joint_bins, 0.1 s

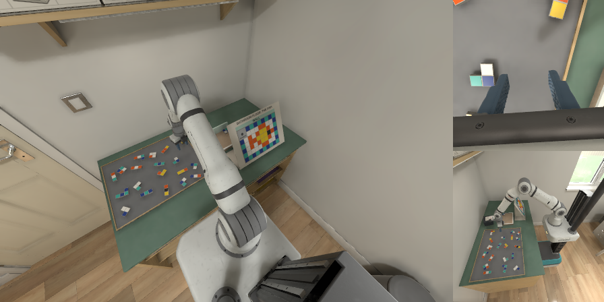R joints 4 53 90 4 31 -21, 678 -37 85, 10 3 -99, 24 -97 0, 51. Torso joints 561. Base. Head -36 51. Camera -14 106 827, 51 -37 -78, -58 -81 0

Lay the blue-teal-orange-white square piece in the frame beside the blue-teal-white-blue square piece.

119 130 123 127 128 134 117 128 128 128 128 128 128
